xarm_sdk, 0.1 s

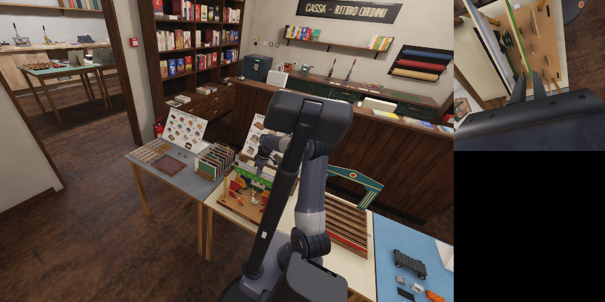R 379 319 247, 0 0 -100, -100 3 0, 16. Base. Camera -453 137 972, 73 36 -58, 49 -87 9
arm.set_servo_cartesian([378.6, 319.2, 247.4, 179.8, 0.3, -91.9])
arm.set_gripper_position(122)
base.move(0.0, 0.0, 0.0)

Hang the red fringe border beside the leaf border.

arm.set_servo_cartesian([379.1, 279.7, 265.8, 179.7, 0.2, -91.9])
arm.set_gripper_position(184)
